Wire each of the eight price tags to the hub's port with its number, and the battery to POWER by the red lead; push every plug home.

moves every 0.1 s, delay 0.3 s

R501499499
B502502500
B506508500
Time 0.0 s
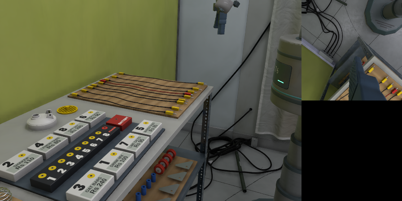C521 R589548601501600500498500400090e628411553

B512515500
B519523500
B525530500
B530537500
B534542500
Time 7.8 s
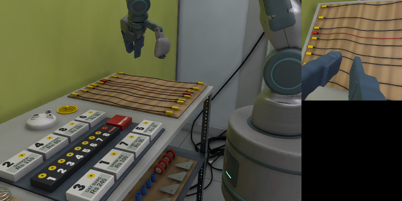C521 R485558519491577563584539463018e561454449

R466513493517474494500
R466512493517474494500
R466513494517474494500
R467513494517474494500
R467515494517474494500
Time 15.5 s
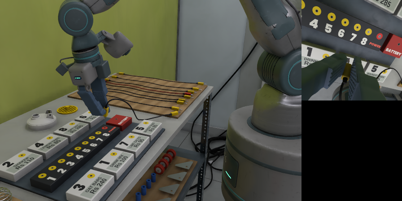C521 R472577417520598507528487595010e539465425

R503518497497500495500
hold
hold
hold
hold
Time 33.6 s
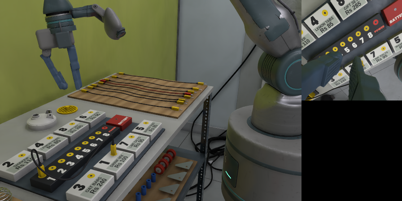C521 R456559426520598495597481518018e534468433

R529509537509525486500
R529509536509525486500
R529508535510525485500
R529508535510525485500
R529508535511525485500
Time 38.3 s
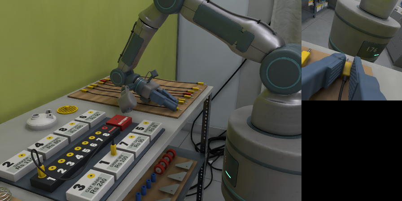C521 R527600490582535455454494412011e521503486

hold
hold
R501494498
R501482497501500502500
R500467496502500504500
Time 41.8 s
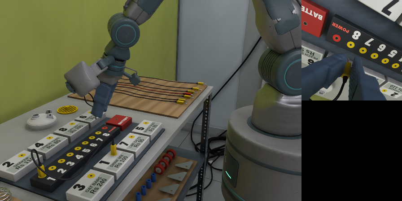C521 R463583435467594508477500403010e553457433

R501500502
hold
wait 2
R503510500499500501500
R504521499499500502500
R503522499499500502500
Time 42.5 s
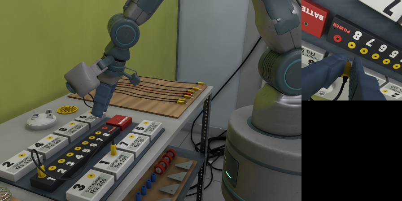C521 R462583436467594508477500403010e552457433

R502516499
R502510500
R502508500
R502507500
R502506500
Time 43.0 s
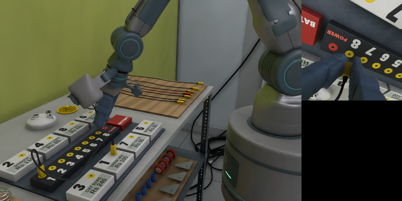C521 R463593435465593507477499403010e547460433

R501503500
hold
R501501500
hold
hold
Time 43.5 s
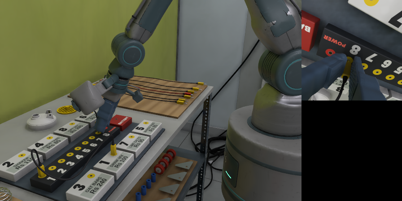C521 R464595435465593507477499403010e545461433

R501503500
R501505500
R501504500500500500500
R501500500500500500510
R501500500500500500507
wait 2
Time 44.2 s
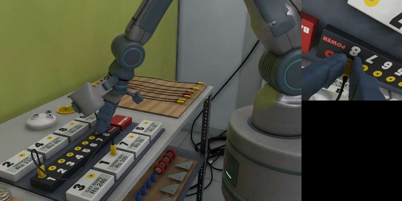C521 R464596435464593507477499403010e544461433

R502497500
R506489499
R511478497
R515465496
R517458496
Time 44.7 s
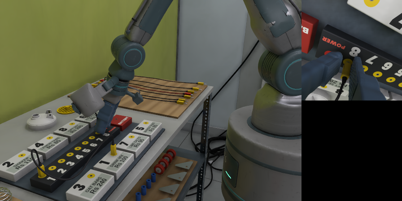C521 R464596435465593507477499403018e546460433

R517457496501499499500
R515461499502497497500
R511470507505493494500
R506480516509489491500
R502490523512485488500
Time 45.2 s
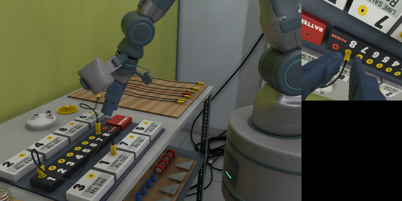C521 R472577433465593508478500402018e565452433

R499496527514482486500
R498500529516480485500
R498502529517479484500
R498503529517479484500
R497504529517480484500
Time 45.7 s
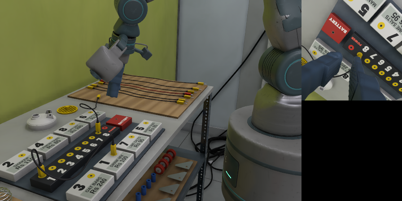C521 R473570444481596519506521402018e562453434

R497503529517480485500
R497503529517479485500
R497503529517479484500
R496503529517479484500
R495503529517479484500
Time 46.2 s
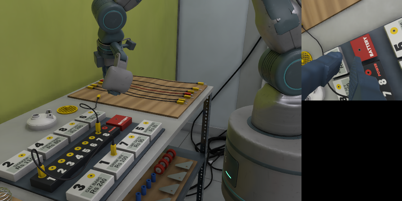C521 R471572460496590544550540423018e549458433

R495502529517479485500
R495502529517479485500
R495503528517479485500
R495504528517479484500
R495505527517479484500
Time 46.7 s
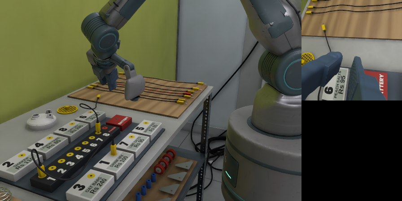C521 R468574475499573568585537462018e540464433

R495507526517479485500
R495510524517479485500
R496513520515481487500
R497517515513484488500
R499517510510488491500
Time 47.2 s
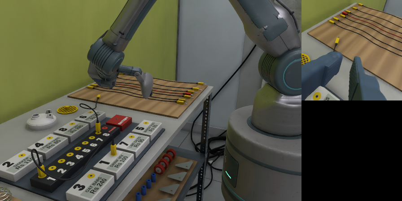C521 R465577490487551585599514507018e531470435

R500515506507491493500
R501508503504495497500
R501502501501498499500
hold
hold
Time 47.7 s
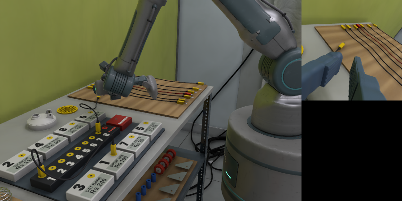C521 R463585496474538589595492531018e524477437

hold
hold
hold
R501498499
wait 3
R493503513501504501500
R483507527502508501500
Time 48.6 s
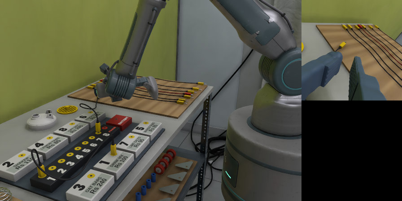C521 R463585496473538589594492532018e524477437

R475511539502512501500
R474513543502513501500
R478515543502513501500
R483516540502512501500
R490516531501508501500
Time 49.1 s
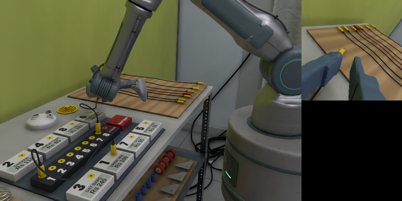C521 R454590511487535593598492516018e515489444

R497515521501504501500
R501511513
R502508508
R502503504
hold
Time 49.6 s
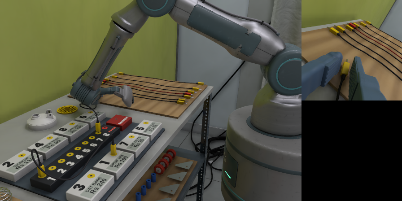C521 R449598526500533594600493502018e507503452

hold
R501500501
R501501501
R501501501
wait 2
R502501501500500500483
hold
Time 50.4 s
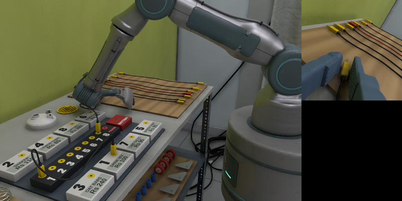C521 R449599527499533594600493503017e507504453

hold
hold
hold
hold
R501494499
R500482496499500499500
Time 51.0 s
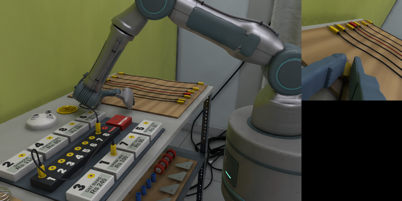C521 R449599527499533595600494503011e507504453

R498467489496499499500
R497457481492498498500
R495454473488497497500
R492456468484496495500
R490461462482495494500
R488467456480494494500
